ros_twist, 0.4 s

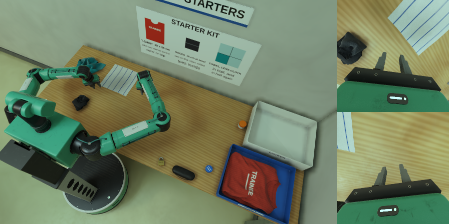R 646 -256 956, 1 1 -100, 34 -94 -1, 37. L 548 105 960, 18 -8 -98, 57 -81 17, 38. Base. Camera -120 -740 2303, 45 17 -88, 40 -92 3

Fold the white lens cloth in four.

right_twist: {linear: {x: -0.006, y: 0.058, z: -0.009}, angular: {x: 0.01, y: -0.01, z: 0.33}}
right_gripper: {position: 0.037}
left_twist: {linear: {x: 0.026, y: 0.031, z: -0.007}, angular: {x: 0.14, y: 0.05, z: -0.60}}
left_gripper: {position: 0.038}
cmd_vel: {linear: {x: 0.000, y: 0.000}, angular: {z: 0.000}}
